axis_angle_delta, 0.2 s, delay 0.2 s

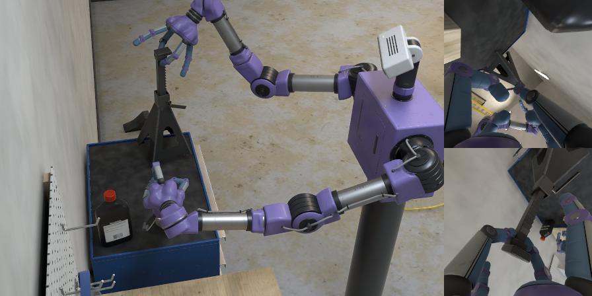R 767 -422 460, 67 20 -71, -27 96 1, 16, tips 0 -19 179, 117 0 177, 7 17 178, -117 0 177. L 830 -55 193, 18 -97 -17, 98 19 -1, 15, tips 0 0 179, 34 0 132, 0 -34 132, -34 0 132. Camera 839 1486 1508, -12 -78 -61, -99 15 0

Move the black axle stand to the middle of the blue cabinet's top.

right position: -0.5 0.1 2.0; rotation: -0.80 -0.60 0.03 1.1; gripper: 0.2; thumb: 0.0 2.5 -1.7; index: -0.1 0.0 0.1; middle: -0.7 -3.6 -2.7; ring: 0.1 0.0 0.1
left position: -0.1 0.1 0.1; rotation: -0.41 -0.86 0.31 0.1; gripper: 1.5; thumb: 0.0 0.1 0.0; index: 0.0 0.0 0.0; middle: 0.0 0.0 0.0; ring: 0.0 0.0 0.0
